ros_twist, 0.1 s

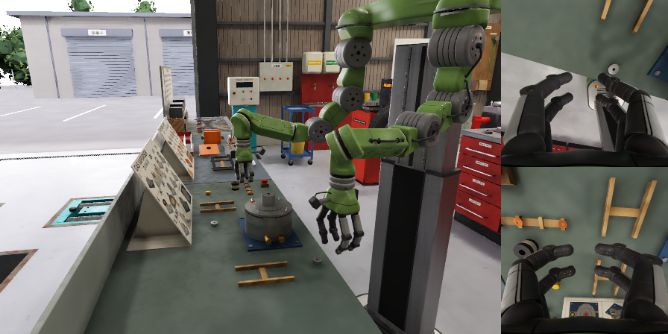R 475 -368 78, 0 1 -100, 28 96 0, 28, tips 18 -22 131, 18 22 131, -18 22 131, -18 -22 131. L 539 237 100, 0 -1 -100, -8 -100 1, 37, tips 19 27 146, 18 -26 147, -18 -26 147, -18 27 146. Base. Camera 1107 794 519, -48 -83 -28, -87 50 -1

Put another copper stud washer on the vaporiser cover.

right_twist: {linear: {x: -0.103, y: -0.210, z: -0.046}, angular: {x: 0.01, y: -0.04, z: 0.47}}
right_gripper: {position: 0.028}
right_thumb: {thumb_x: 0.000, thumb_y: 0.000, thumb_z: 0.000}
right_index: {index_x: 0.000, index_y: 0.000, index_z: 0.000}
right_middle: {middle_x: 0.000, middle_y: 0.000, middle_z: 0.000}
right_ring: {ring_x: 0.000, ring_y: 0.000, ring_z: 0.000}
left_twist: {linear: {x: 0.000, y: 0.000, z: 0.000}, angular: {x: 0.00, y: 0.00, z: 0.00}}
left_gripper: {position: 0.038}
left_thumb: {thumb_x: 0.000, thumb_y: 0.000, thumb_z: 0.000}
left_index: {index_x: 0.000, index_y: 0.000, index_z: 0.000}
left_middle: {middle_x: 0.000, middle_y: 0.000, middle_z: 0.000}
left_ring: {ring_x: 0.000, ring_y: 0.000, ring_z: 0.000}
cmd_vel: {linear: {x: 0.000, y: 0.000}, angular: {z: 0.00}}
